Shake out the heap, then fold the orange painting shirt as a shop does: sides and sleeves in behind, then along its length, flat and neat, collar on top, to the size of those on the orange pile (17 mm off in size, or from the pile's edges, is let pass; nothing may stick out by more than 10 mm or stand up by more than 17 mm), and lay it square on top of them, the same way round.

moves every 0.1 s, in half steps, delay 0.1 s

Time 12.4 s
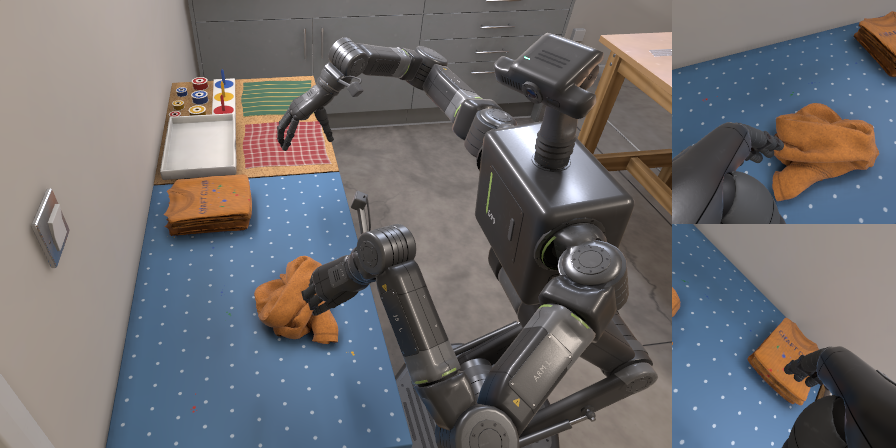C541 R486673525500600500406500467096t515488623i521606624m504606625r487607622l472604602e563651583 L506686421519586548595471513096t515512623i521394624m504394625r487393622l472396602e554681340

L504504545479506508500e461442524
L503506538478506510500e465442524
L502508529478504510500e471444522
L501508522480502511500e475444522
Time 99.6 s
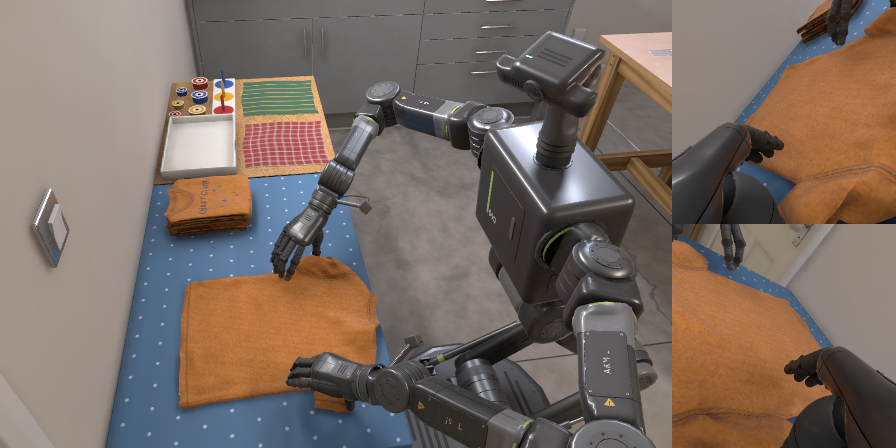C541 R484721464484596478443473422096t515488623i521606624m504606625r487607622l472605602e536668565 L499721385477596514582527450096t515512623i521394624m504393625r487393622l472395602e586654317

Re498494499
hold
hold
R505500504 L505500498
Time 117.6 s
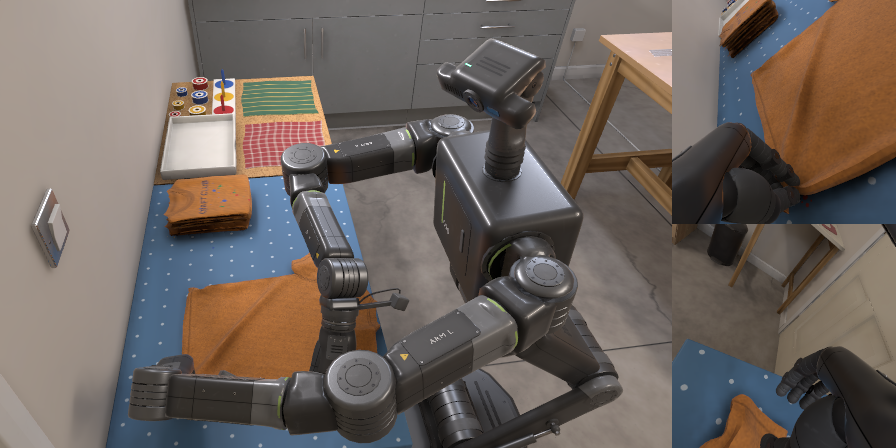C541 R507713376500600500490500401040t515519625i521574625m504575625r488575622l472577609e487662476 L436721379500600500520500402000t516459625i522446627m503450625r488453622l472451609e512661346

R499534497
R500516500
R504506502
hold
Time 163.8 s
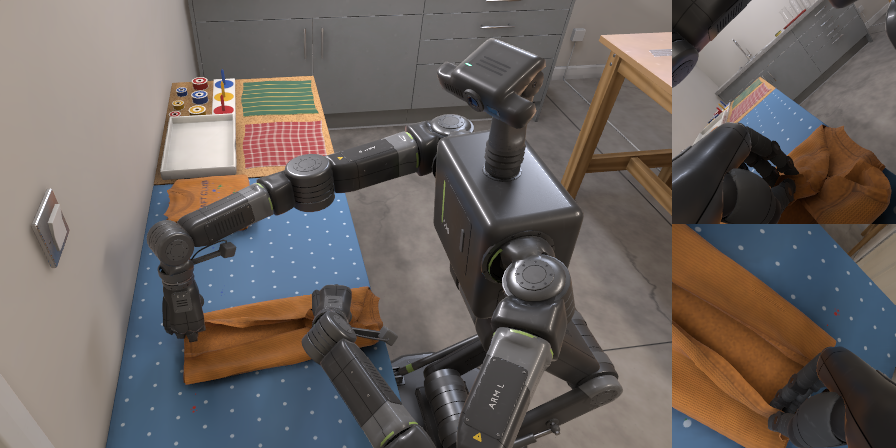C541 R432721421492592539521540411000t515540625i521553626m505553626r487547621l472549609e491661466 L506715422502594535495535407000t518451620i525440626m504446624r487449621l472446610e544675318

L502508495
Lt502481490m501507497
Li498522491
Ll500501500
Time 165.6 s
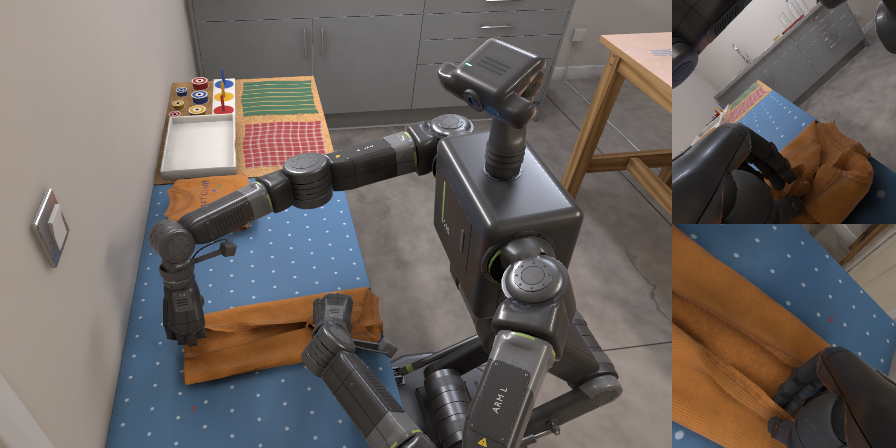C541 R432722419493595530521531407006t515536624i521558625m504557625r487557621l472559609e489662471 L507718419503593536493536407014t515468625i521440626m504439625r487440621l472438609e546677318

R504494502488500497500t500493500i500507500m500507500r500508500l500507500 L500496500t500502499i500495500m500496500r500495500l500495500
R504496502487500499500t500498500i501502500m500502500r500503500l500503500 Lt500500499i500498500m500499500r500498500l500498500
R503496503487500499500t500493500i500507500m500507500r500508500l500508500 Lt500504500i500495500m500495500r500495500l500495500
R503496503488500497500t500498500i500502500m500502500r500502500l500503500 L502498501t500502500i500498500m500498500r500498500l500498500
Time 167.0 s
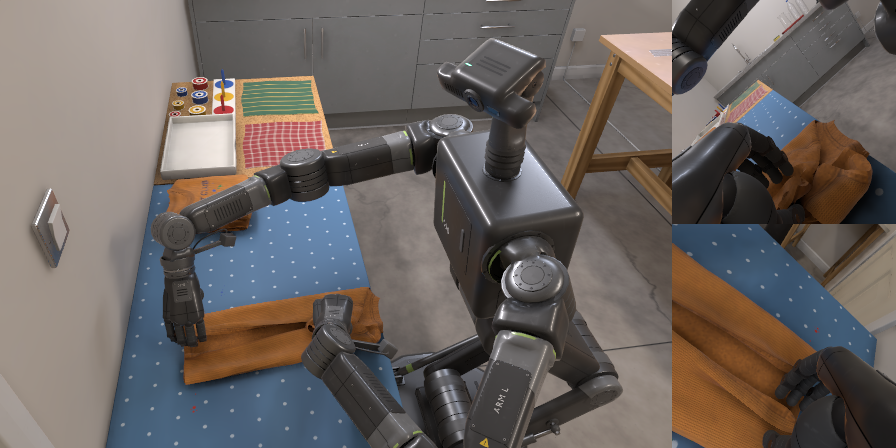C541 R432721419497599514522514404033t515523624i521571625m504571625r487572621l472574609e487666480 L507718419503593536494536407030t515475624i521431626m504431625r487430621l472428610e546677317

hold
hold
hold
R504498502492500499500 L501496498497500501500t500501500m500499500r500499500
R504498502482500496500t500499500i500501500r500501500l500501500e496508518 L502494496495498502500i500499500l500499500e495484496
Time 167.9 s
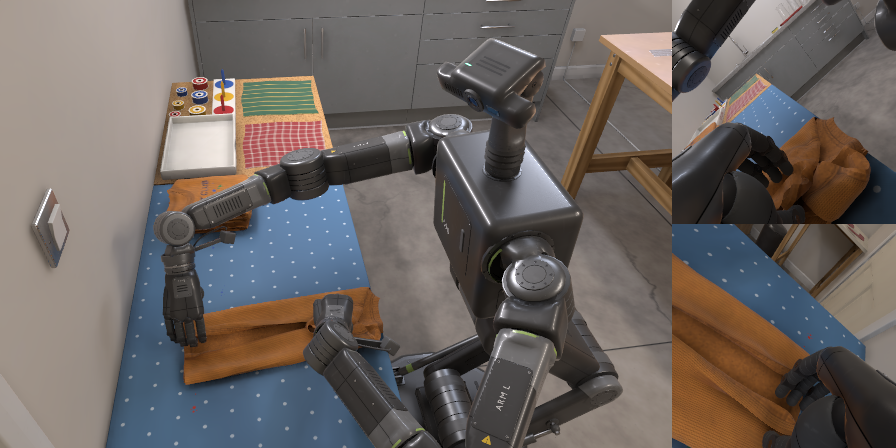C541 R432721418500600500523500403034t514522624i521572625m504572625r487572621l472574609e486668485 L507716417502595532495532405032t515476624i521430626m504430625r487429621l472427610e546673316

R506500481482500496500m500501500 L503484484487494501500
R507498475484500497500t500498500i500502500m500502500r500502500l500502500 L504482482485492500500t500502500i500498500m500497500r500498500l500498500
R509496469488500497500 L502478481485490500500t500502500i500498500l500498500
R509496469492500499500t500499500 L502476481485490500500t500502500r500498500
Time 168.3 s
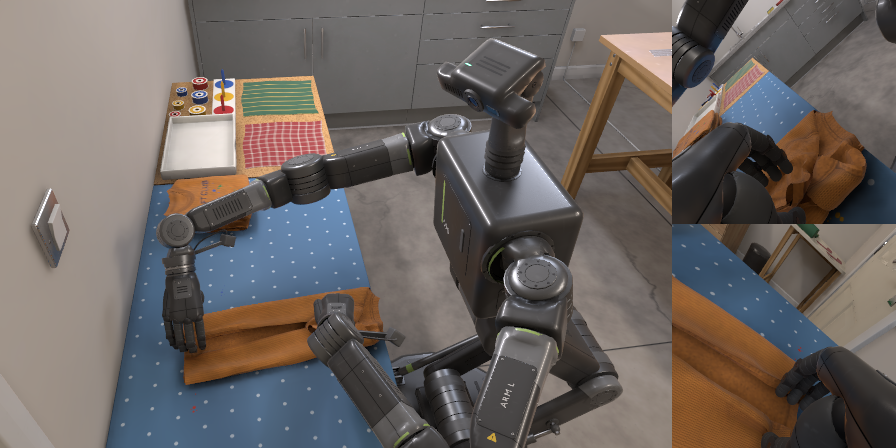C541 R433722413503599487522486403038t515521624i521573625m504573625r487573621l472575609e487671484 L507714413500597522500522403036t515478624i521428626m504428625r487427621l472425610e547669315

R507494479 L499476487485492500500
R506492492 L499476493485494500500
R505486502500502500500 L498476499487494499500
R506480507500504500500 L499476502489494500500
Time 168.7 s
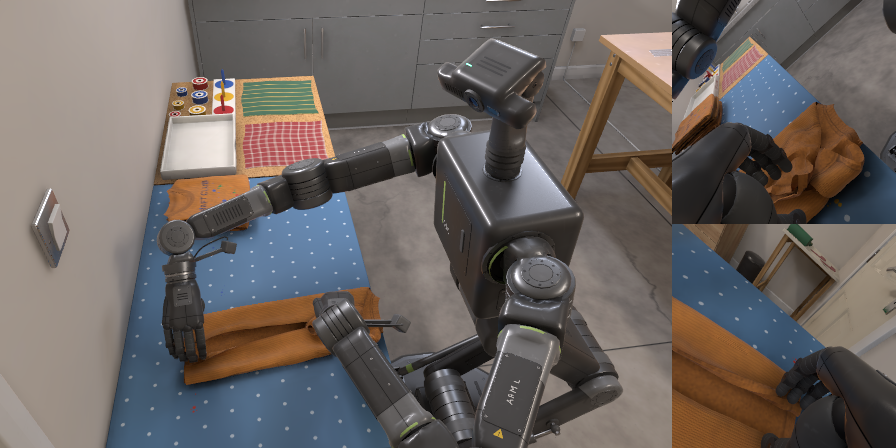C541 R435721408504599483522483404039t515520624i521574625m504574625r487575621l472576609e488672481 L507709409499599512506512401039t514480624i521426626m504426625r487425621l472424610e546664314

R507472508502506501500 L499476502491496500500
R510468507502506501500 L500478500491496500500
R511464509504506502500 L500480500492496499500
R510462513504506500500e493480530 L499480502494498499500
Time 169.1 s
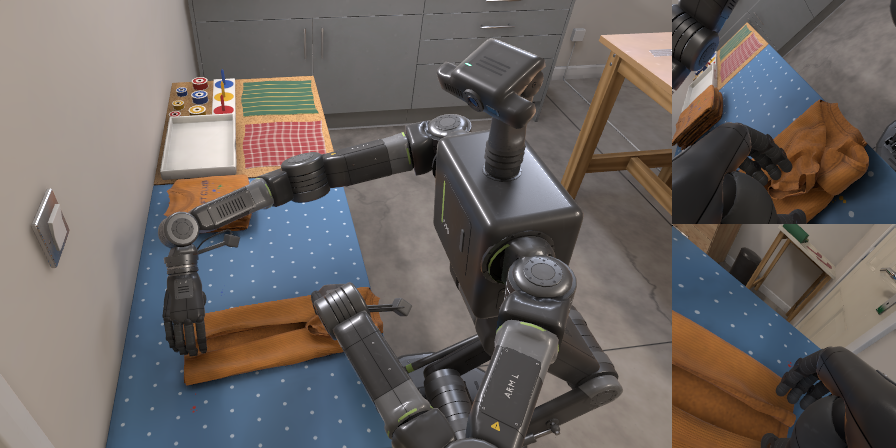C541 R436716409503599484519484403039t515520624i521574625m504574625r487575621l472576609e487671487 L506705409499600505510505401039t514480624i521426626m504426625r487425621l472424610e544660315

R507462514506506501500e493476525 L499482502496498500500
R507464514506506501500e495478522 L499484502496498500500
R507466514506506501500 L499486502
R507468514506504501500 L499486502498500499500
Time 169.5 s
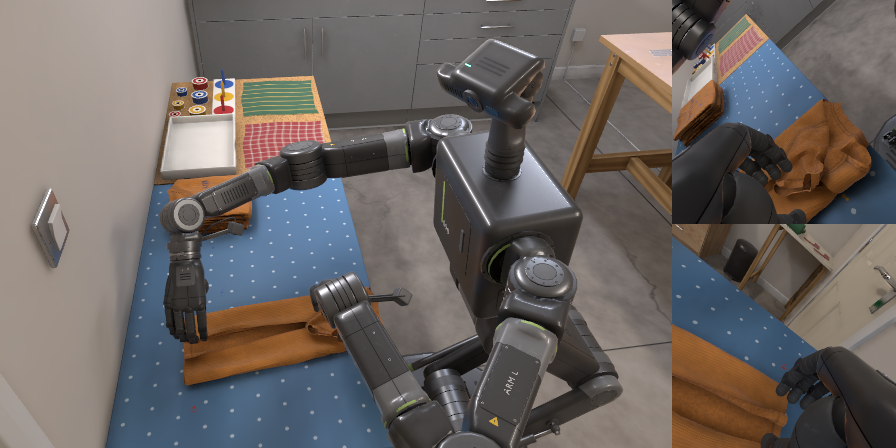C541 R437709412502599489514488402039t515520624i521574625m504574625r487575621l472576609e485667493 L506701409500600501512501401039t514480624i521426626m504426625r487425621l472424610e542658316

hold
R503492503
hold
hold
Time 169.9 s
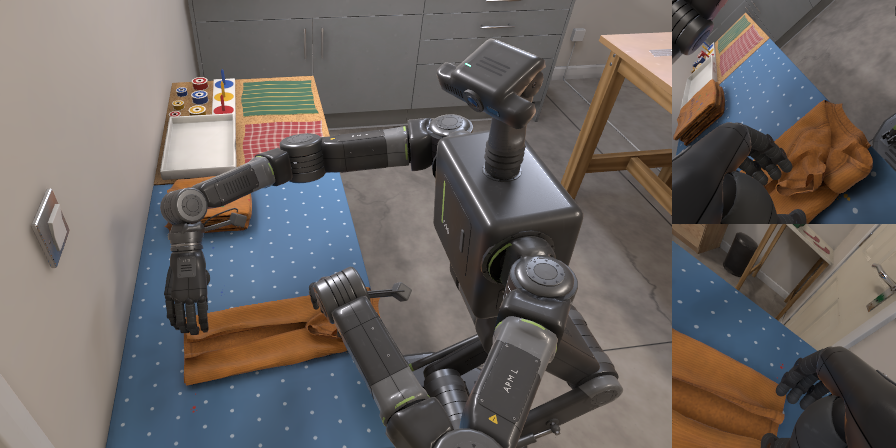C541 R438705413502600491513491401039t515520624i521574625m504574625r487575621l472576609e485665495 L506700409500600500512500401039t514480624i521426626m504426625r487425621l472424610e541657316

hold
R518496514 L501496492
R532496525 L502496481500498500500
R543496532502500501500 L503494473500496500500
R551496534502500501500 L505492469e532490482
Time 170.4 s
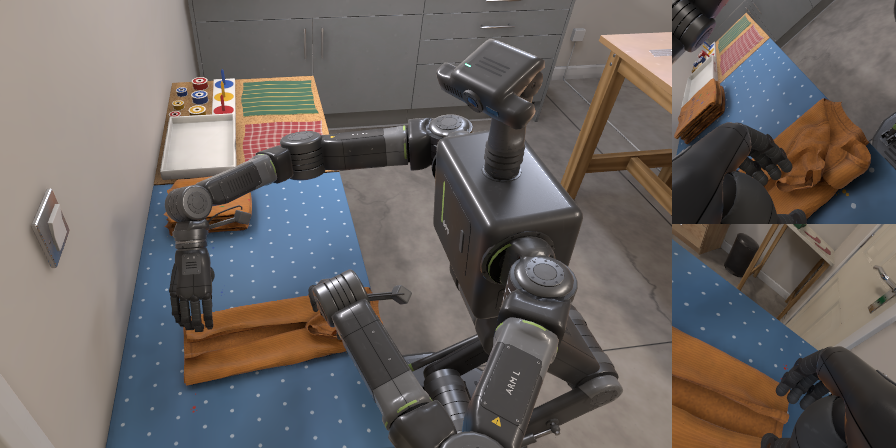C541 R441705416501600492513491401039t515520624i521574625m504574625r487575621l472576609e485666500 L505700406500600500512500401039t514480624i521426626m504426625r487425621l472424610e543657315

R555496538502500501500 L502492466499496502500
R559496540504498502500e511498564 L501492463497494501500
R563496539504498500500e512494560 L502492461498494499500
R568496539504498500500e516494558 L501490459500492500500
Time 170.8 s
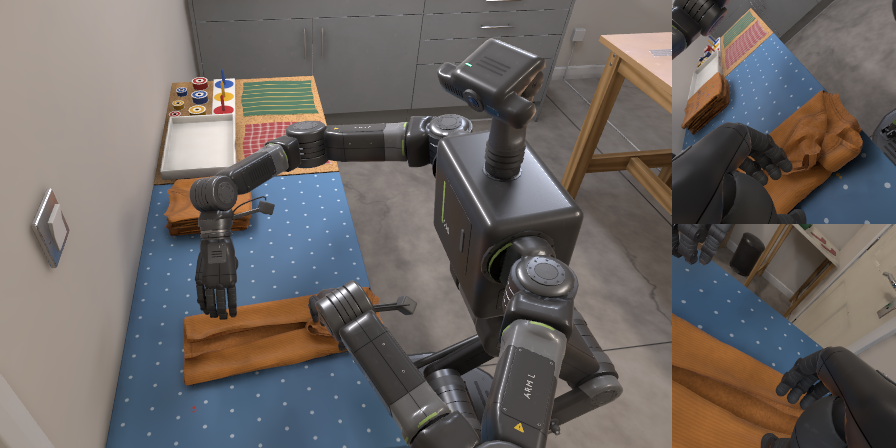C541 R452704423500600494513494401039t515520624i521574625m504574625r487575621l472576609e487666514 L506698399499600500516500401039t514480624i521426626m504426625r487425621l472424610e551656311

R571496536506498501500 L499490458500492500500
R574498535506498501500 L500492456500492500500
R576500532507498499500 L498490455500490500500
R579502529509498500500 L495488456498490499500
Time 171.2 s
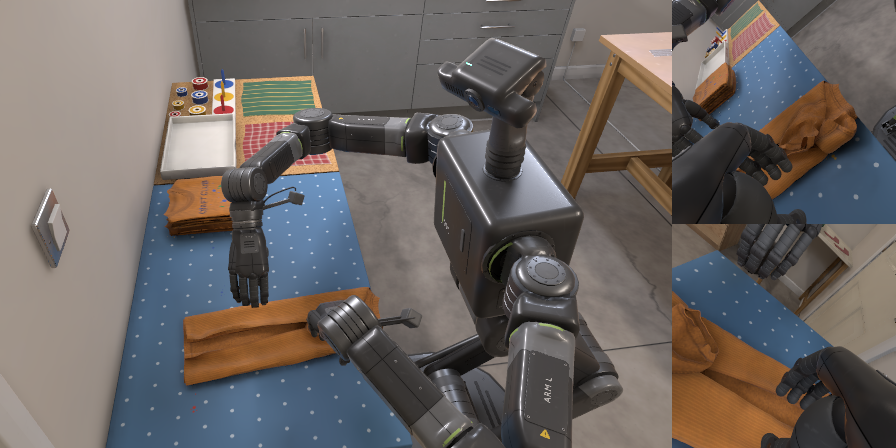C541 R466704431499600498514498401039t515520624i521574625m504574625r487575621l472576609e490665526 L506697390500600500521500402039t514480624i521426626m504426625r487425621l472424610e559655308

R586506528511496500500e513488534 L494486456498488499500
R591510527513496501500 L492486455500486500500
R590516525513496501500 L491486457500484500500
R584522522513496501500 L492486459500484500500
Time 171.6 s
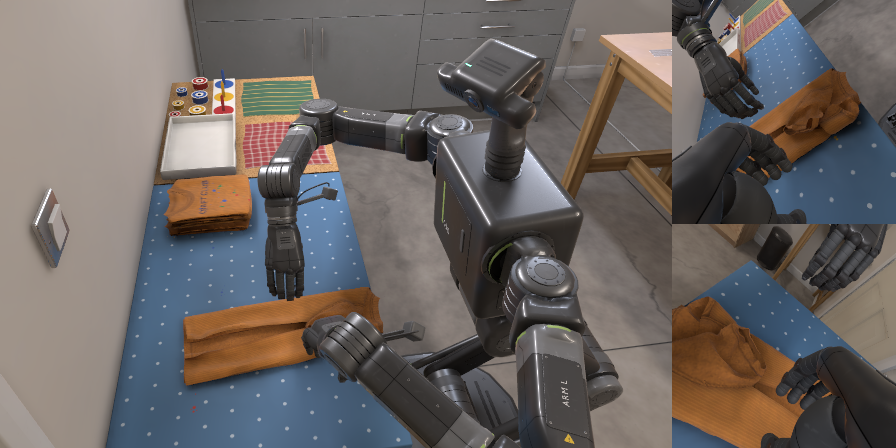C541 R484705437498600505516505401039t515520624i521574625m504574625r487575621l472576609e493663534 L504695380500600500530500405039t514480624i521426626m504426625r487425621l472424610e567655306

R569526518511498500500 L494488464500488500500
R553530513509498500500 L496492470500490500500
R535532505 L500494476498492499500
R523536497 L502496481498494499500
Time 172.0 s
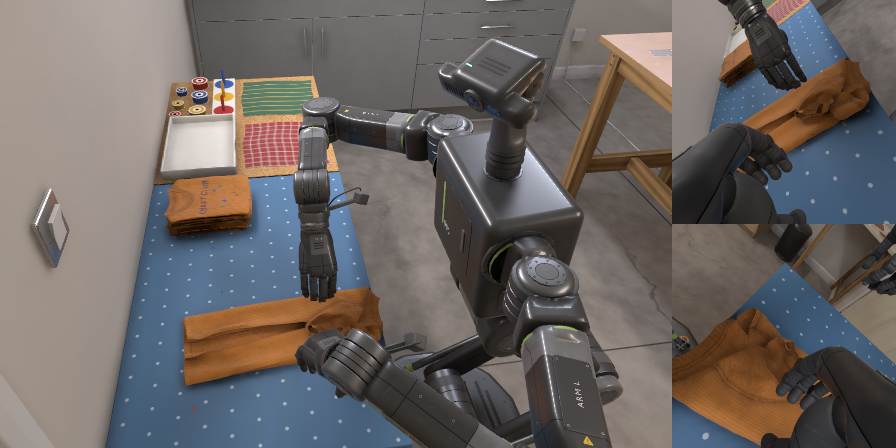C541 R499711441497599513518513403039t515520624i521574625m504574625r487575621l472576609e494664535 L503693372500600501539501408039t514480624i521426626m504426625r487425621l472424610e573654305

R514538489 L502498486
R509538484e494516484 L504498491500498500500
R505524489 L502498495
hold
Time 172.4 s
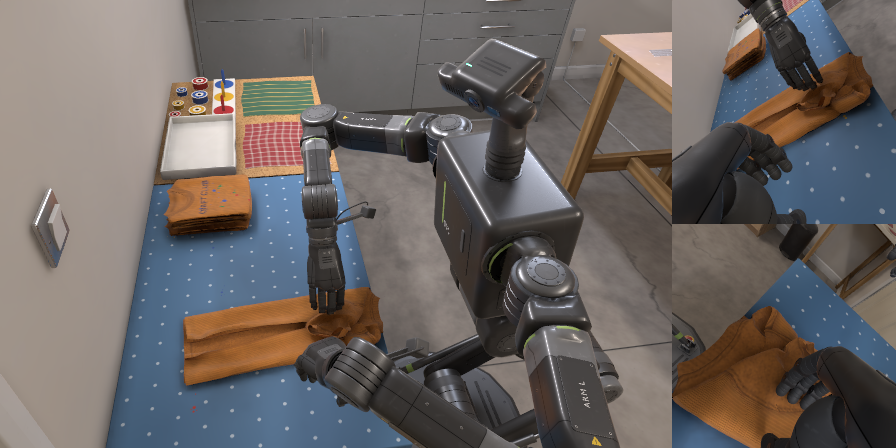C541 R502719439497599514519514403039t515520624i521574625m504574625r487575621l472576609e494669533 L503692368500600500542500409039t514480624i521426626m504426625r487425621l472424610e575654305

R501500503
hold
hold
hold
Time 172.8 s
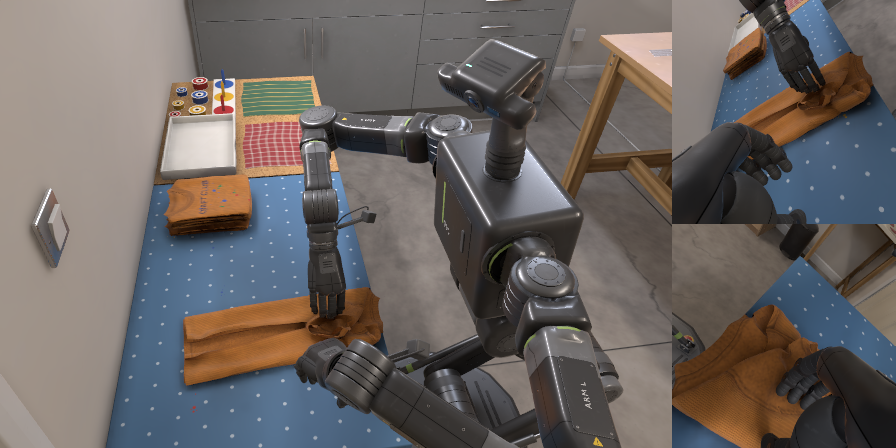C541 R502721439497599514519514403039t515520624i521574625m504574625r487575621l472576609e494669533 L503692368500600500542500409039t514480624i521426626m504426625r487425621l472424610e576654305

R500498500
hold
R499498502
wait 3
R502498495
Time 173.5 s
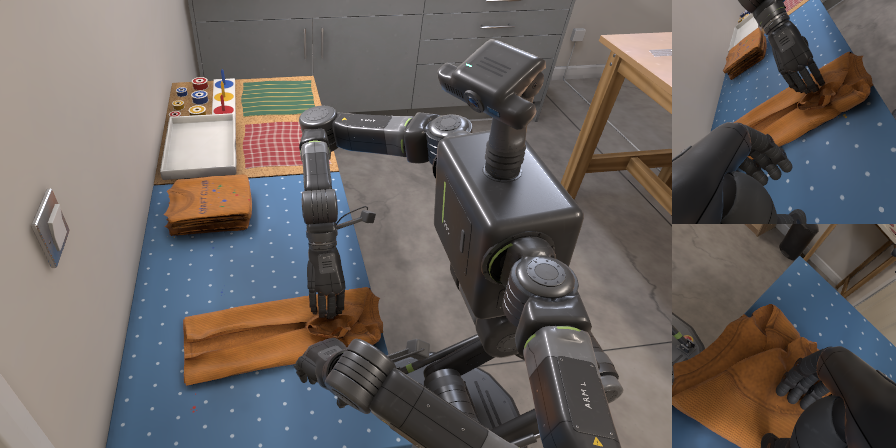C541 R502721438497599513519514403039t515520624i521574625m504574625r487575621l472576609e494669533 L503692368500600500542500409039t514480624i521426626m504426625r487425621l472424610e576654305

R503498488
R506498483
R506498481
R505498478
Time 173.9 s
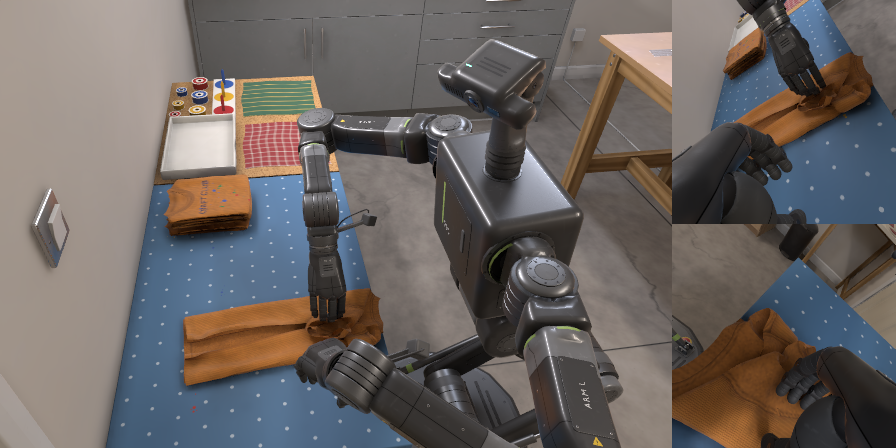C541 R503721435497599514519514403039t515520624i521574625m504574625r487575621l472576609e493669530 L503692368500600500542500409039t514480624i521426626m504426625r487425621l472424610e576654305

R504498477
R504498476
R508498473
R508498473
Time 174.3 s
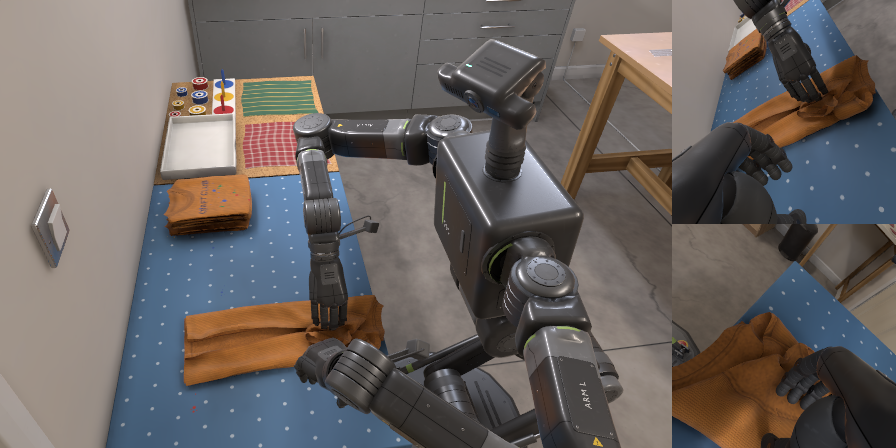C541 R503720430497599514519514403039t515520624i521574625m504574625r487575621l472576609e491670525 L503692368500600500542500409039t514480624i521426626m504426625r487425621l472424610e576654305

R506498472
R506498472
R508498473
R507500475
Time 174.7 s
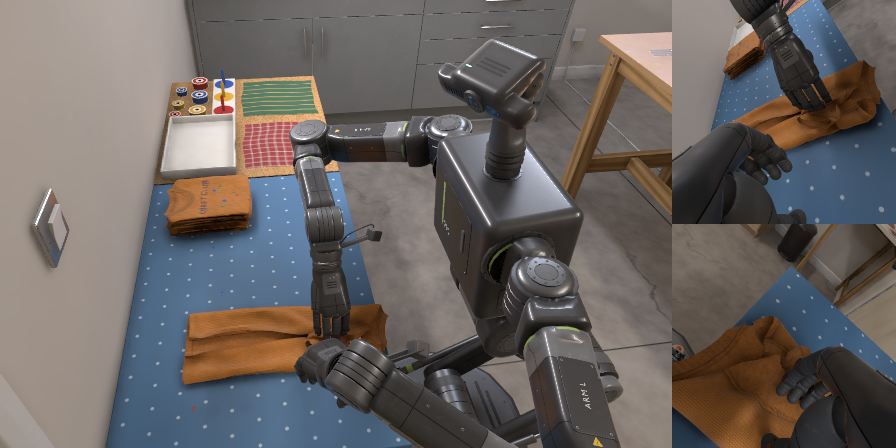C541 R505720424497599514519514403039t515520624i521574625m504574625r487575621l472576609e489671518 L503692368500600500542500409039t514480624i521426626m504426625r487425621l472424610e576654305

R506500476
R505498478
R505498480
R504498482
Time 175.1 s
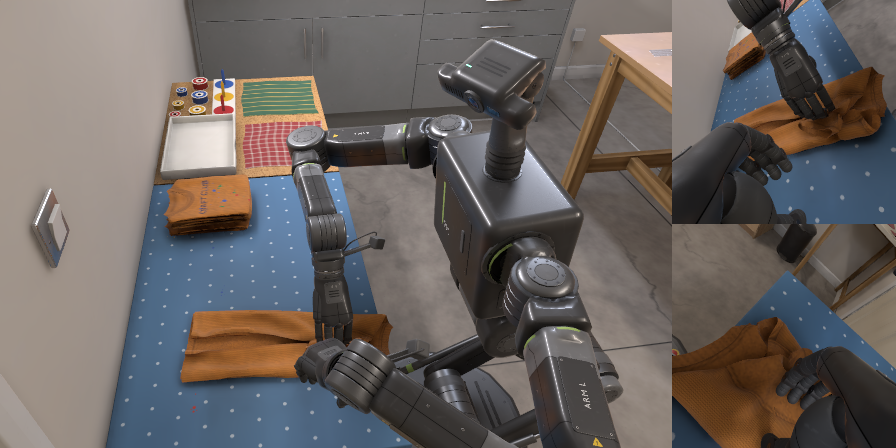C541 R506721418497599514519514403039t515520624i521574625m504574625r487575621l472576609e487671512 L503692368500600500542500409039t514480624i521426626m504426625r487425621l472424610e575654305

R504498486
R503498493
hold
hold
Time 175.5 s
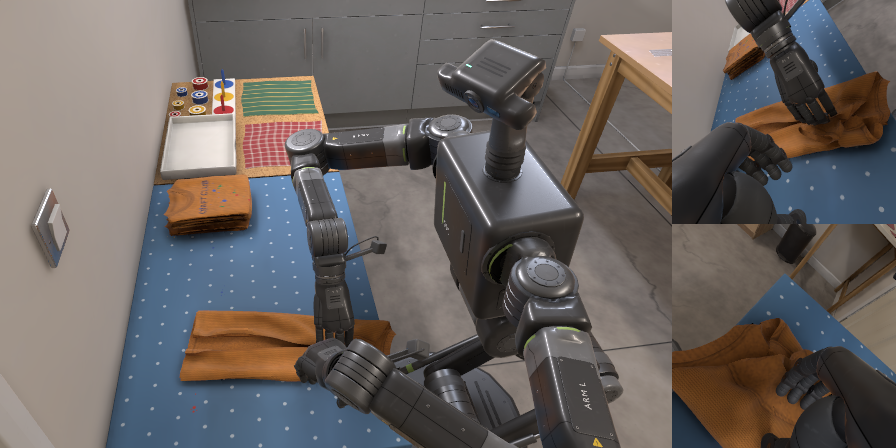C541 R506721416497599514519514403039t515520624i521574625m504574625r487575621l472576609e487672509 L503692368500600500542500409039t514480624i521426626m504426625r487425621l472424610e575654305

hold
R505480502
R510464502
R518466504
R525480507e497482497
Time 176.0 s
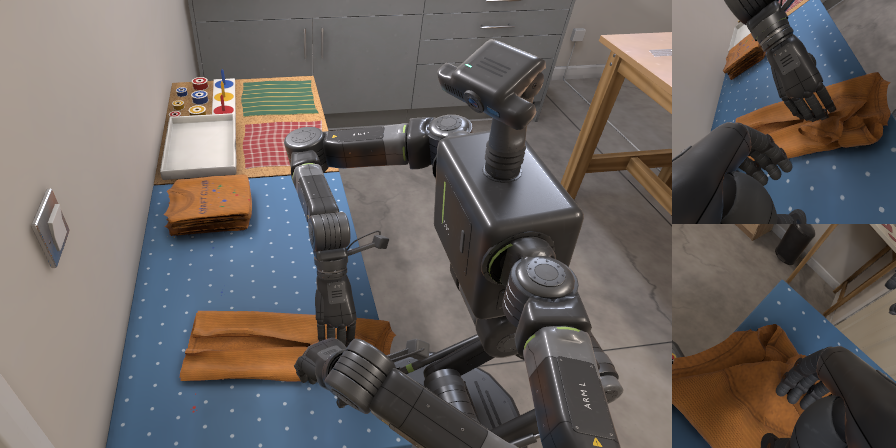C541 R507716416497599513519514403039t515520624i521574625m504574625r487575621l472576609e486670509 L503692368500600500542500409039t514480624i521426626m504426625r487425621l472424610e575654305

R538488513
R549492518
R553496519
R546498519
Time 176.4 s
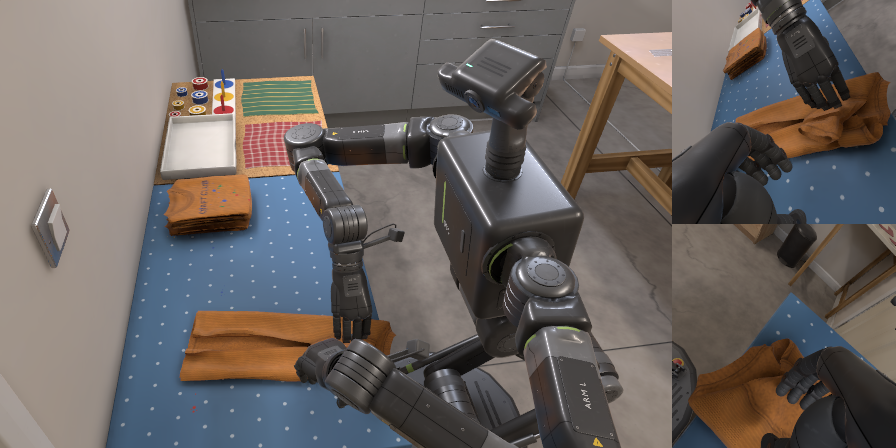C541 R516714418497599513519514403039t515520624i521574625m504574625r487575621l472576609e486668509 L503692368500600500542500409039t514480624i521426626m504426625r487425621l472424610e575654305

R529500513
R513500506
hold
hold
R492482514494502499500 L496498505499492502500
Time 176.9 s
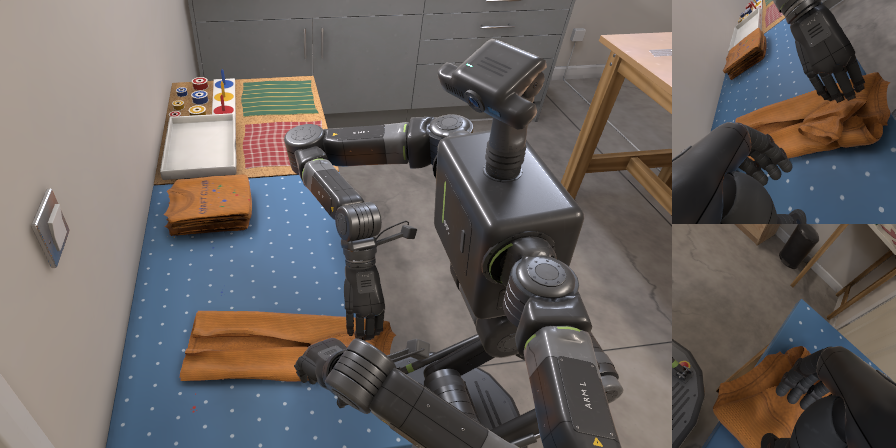C541 R521714420497599514519514403039t515520624i521574625m504574625r487575621l472576609e486668509 L503692368500600500542500409039t514480624i521426626m504426625r487425621l472424610e575654305

R481468527489504500500 L490498507499486502500
R474458539486508498500 L485496509500482500500
R469456545486510498500 L483496508500480500500
R463456549488514497500 L483498508499478502500
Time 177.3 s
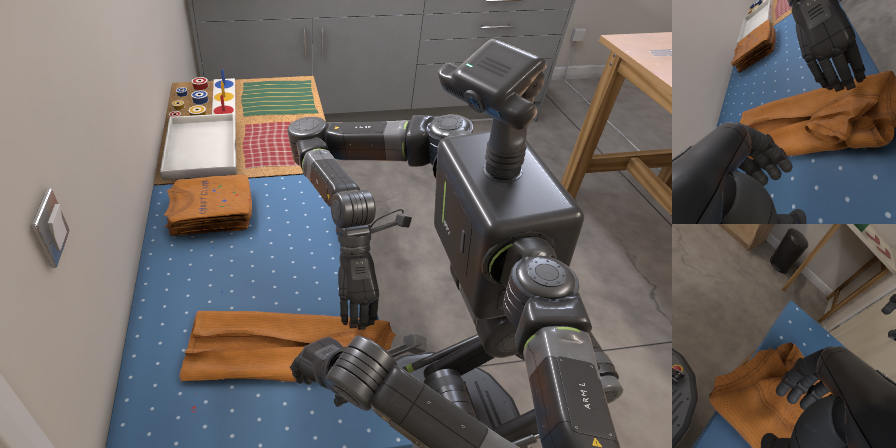C541 R517709424498600507515507401039t515520624i521574625m504574625r487575621l472576609e488667518 L501692368500600500550500413039t514480624i521426626m504426625r487425621l472424610e575654305

R457460551492516499500 L483498510499476502500
R451466555494518499500 L483498510500476500500
R450472559498522499500 L483498510500478500500
R446474561500524500500 L484498512500478500500
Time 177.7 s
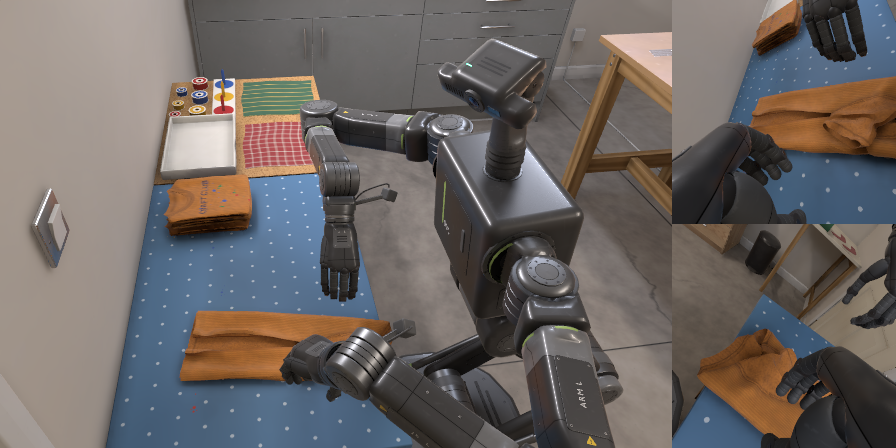C541 R508701434500600500504500400039t515520624i521574625m504574625r487575621l472576609e494664535 L497692370500600500564500423039t514480624i521426626m504426625r487425621l472424610e573654305

R442474562500526500500 L483496514500478500500
R439476563500528500500e541478556 L485496513499478502500e484492502
R439478563500530500500 L485498513499480502500
R442482562502532501500 L488498512500482500500
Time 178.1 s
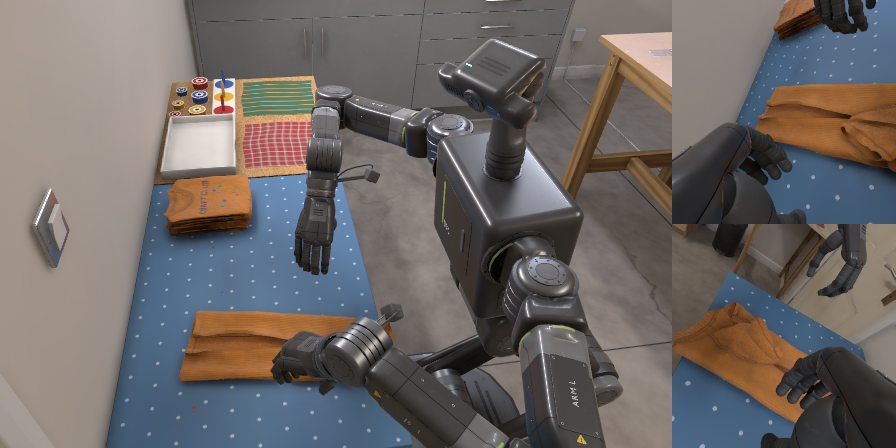C541 R495696447500600499485499401039t515520624i521574625m504574625r487575621l472576609e503660548 L493692372500600500575500434039t514480624i521426626m504426625r487425621l472424610e569653306

R441484559502532501500 L490498513500484500500
R443488553500530500500 L491498511500486500500
R447492549500528500500 L491498509500488500500
R454494545502526501500 L494498508499490502500
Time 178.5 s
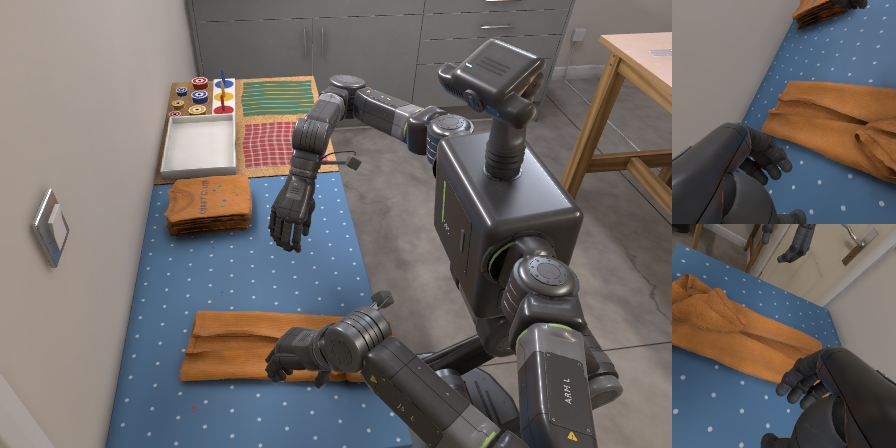C541 R483693459500600500463500407039t515520624i521574625m504574625r487575621l472576609e510658557 L490692374500600500583500444039t514480624i521426626m504426625r487425621l472424610e566653306

R461496537502522501500 L497498507499492502500
R479498521500514500500
R494498508
L502498501
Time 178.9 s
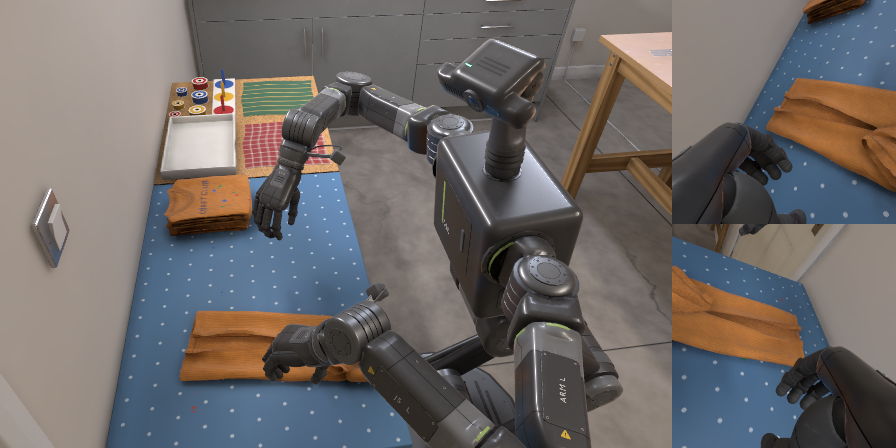C541 R474692467500600500449500414039t515520624i521574625m504574625r487575621l472576609e514658560 L489692376499600500586500449039t514480624i521426626m504426625r487425621l472424610e564653307

hold
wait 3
R503500499
hold
hold
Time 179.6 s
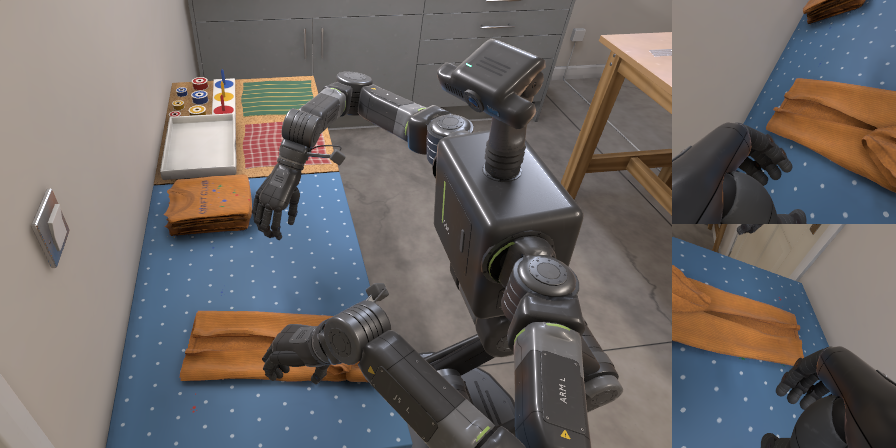C541 R475692467500600500449500414039t515520624i521574625m504574625r487575621l472576609e514658560 L489692376499600500586500449039t514480624i521426626m504426625r487425621l472424610e564653307

hold
B496502500
B485506500
B471513500
B459518501
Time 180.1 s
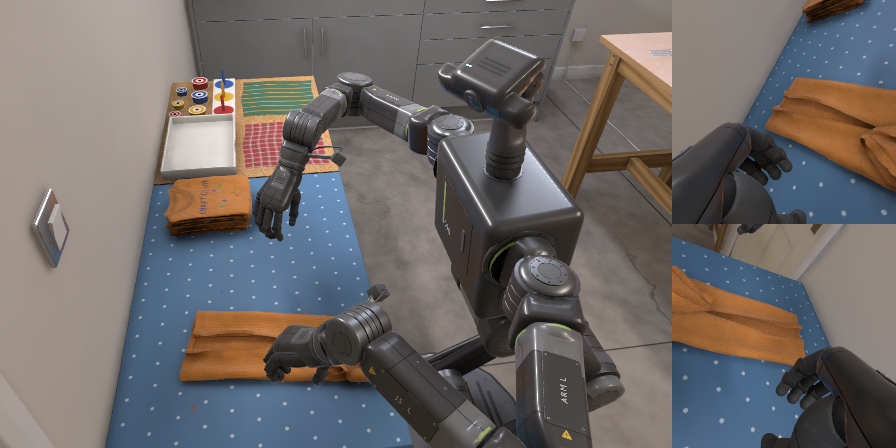C541 R476693466501600500449500414039t515520624i521574625m504574625r487575621l472576609e516658559 L491693375500600499586500449039t514480624i521426626m504426625r487425621l472424610e567653306

B453520501
R504496495 B454519501
B464516500
B478510500
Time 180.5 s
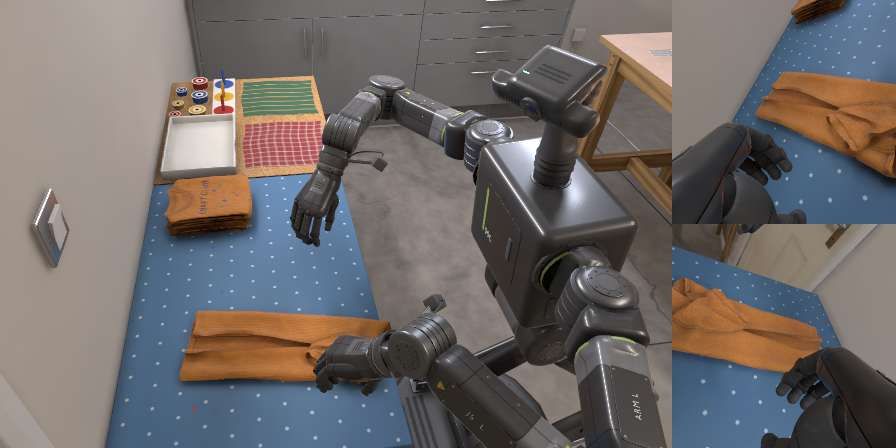C541 R498692460500600500449500414039t515520624i521574625m504574625r487575621l472576609e536658554 L513692370499600500586501449039t514480624i521426626m504426625r487425621l472424610e587653301

hold
hold
hold
hold
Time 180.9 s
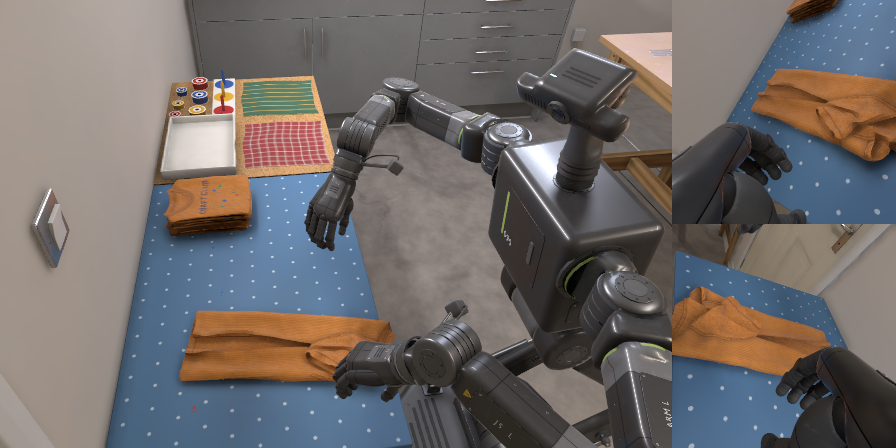C541 R503692459500600500449500414039t515520624i521574625m504574625r487575621l472576609e541658552 L517693368499600500586500449039t514480624i521426626m504426625r487425621l472424610e592653300

hold
hold
hold
hold
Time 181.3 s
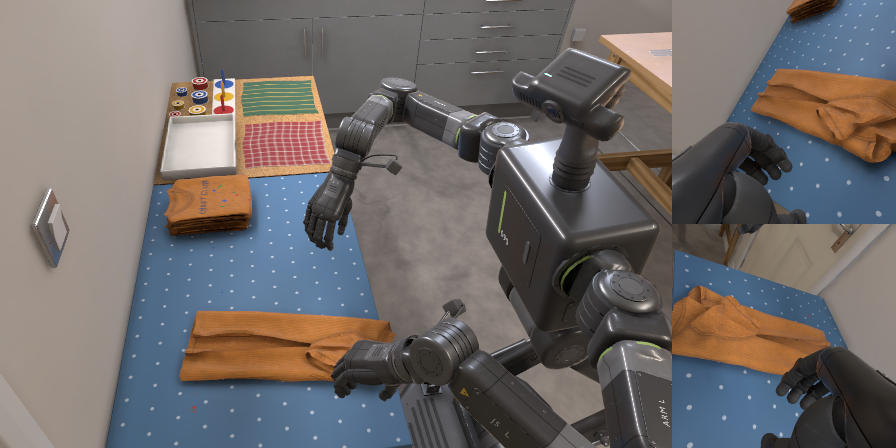C541 R503692459500600500449500414039t515520624i521574625m504574625r487575621l472576609e541658552 L518692368499600500586501449039t514480624i521426626m504426625r487425621l472424610e593653299

R503500497500494500500 L500498504500512500500
R509498491500490500500 L503498508498522499500
R511498485502486501500 L504498511498530499500
R512500483503484499500 L505500513498534499500
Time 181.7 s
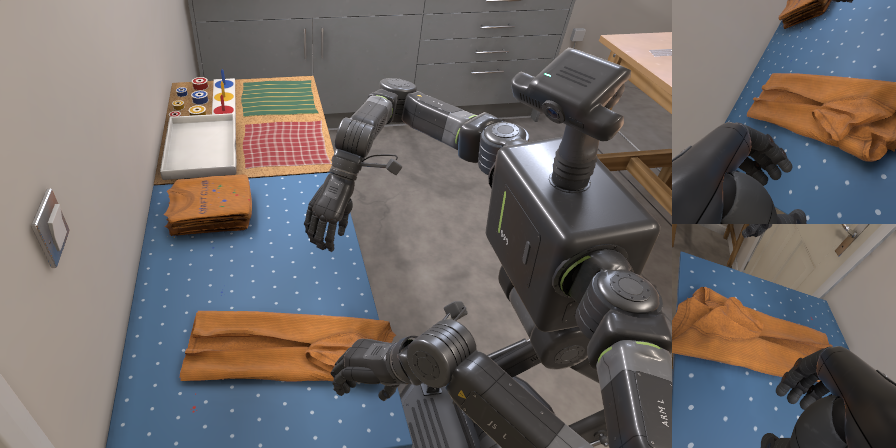C541 R503692458500600500452500412039t515520624i521574625m504574625r487575621l472576609e541658552 L518692369499600499582500442039t514480624i521426626m504426625r487425621l472424610e592653300

R511502481503484499500 L504502515498536499500
R512502479500484500500 L506504516498538499500
R514504478500482500500 L506504516498538499500
R514506478503482499500 L505506518499538497500
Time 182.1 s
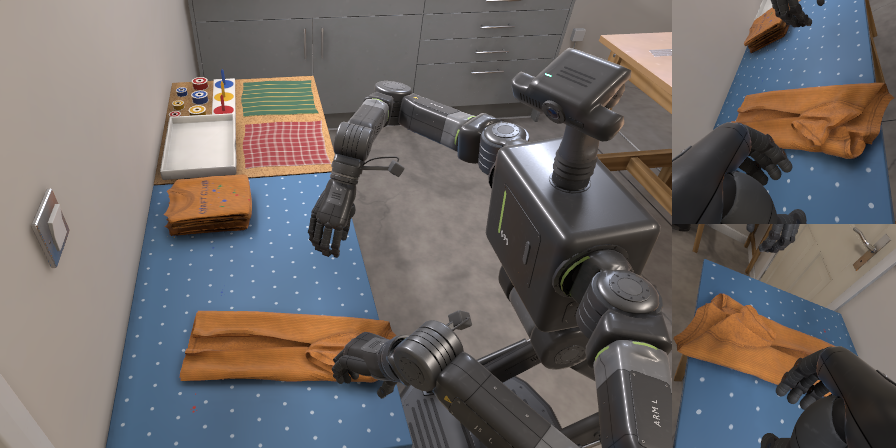C541 R506693454500600502463502407039t515520624i521574625m504574625r487575621l472576609e537659549 L518693372500600498564499423039t514480624i521426626m504426625r487425621l472424610e589654300

R514508478503482499500 L503508517499538497500
R515510476501482498500 L503510517498538499500
R516512474500484500500 L505512518498536499500
R516514474502484501500 L505514518498534499500e474502510
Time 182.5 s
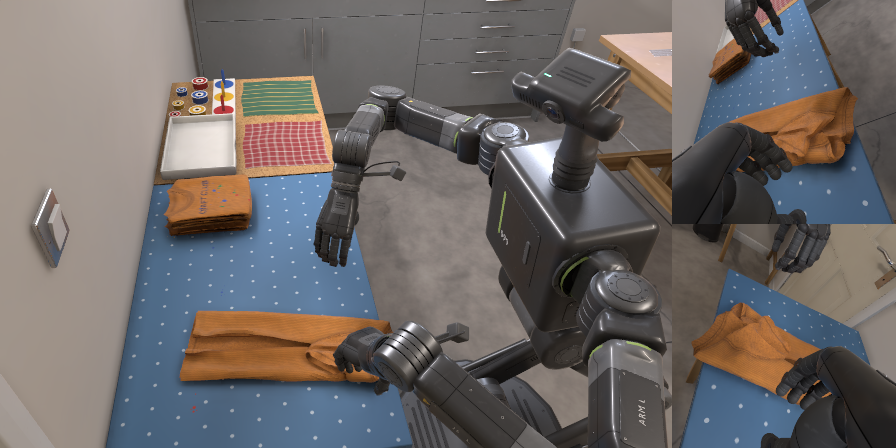C541 R508695449501600503476503403039t515520624i521574625m504574625r487575621l472576609e534660545 L519695375500600497540497408039t514480624i521426626m504426625r487425621l472424610e583656302

R516516474502486501500 L505516518498532499500
R516518474502488501500 L505516518498528499500
R514518473500488500500 L505518518498524499500
R515520472501490498500 L505520518498522499500
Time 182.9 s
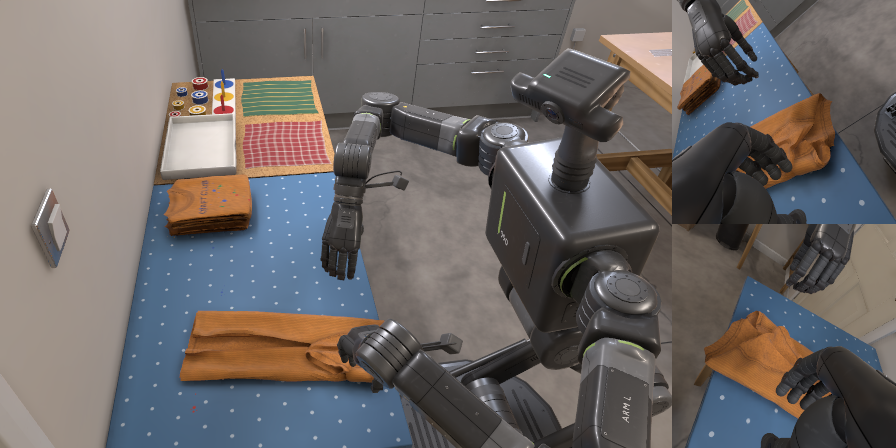C541 R511699443500600504486504401039t515520624i521574625m504574625r487575621l472576609e530662540 L520699379500600496517496402039t514480624i521426626m504426625r487425621l472424610e577657305

R514522473501492498500 L504522515500518500500
R513522475500492500500e487506479 L504524515500514500500
R513524475 L504524515500512500500
R515524476500496500500 L502522514500510500500
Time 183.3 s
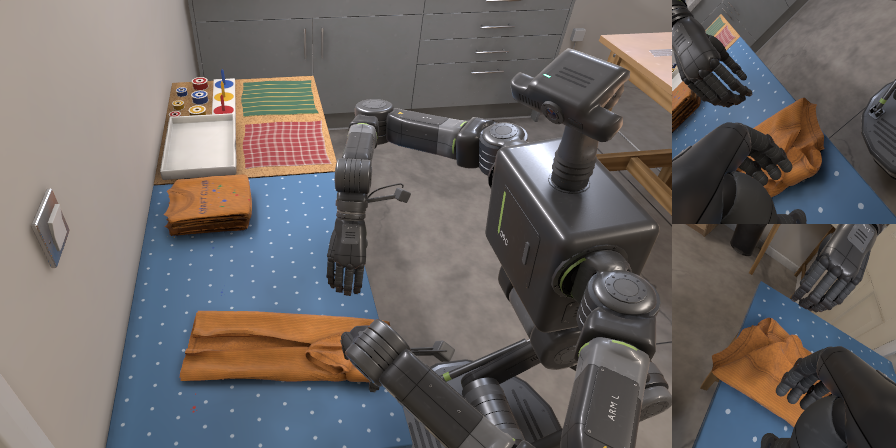C541 R514704438501600505493505400039t515520624i521574625m504574625r487575621l472576609e527664535 L520704382500600495504495400039t514480624i521426626m504426625r487425621l472424610e573659307

R514524478 L502524514
R512522479 L501524512500502500500
R509526480499500502500 L501526512500502500500
R510532483 L501530512
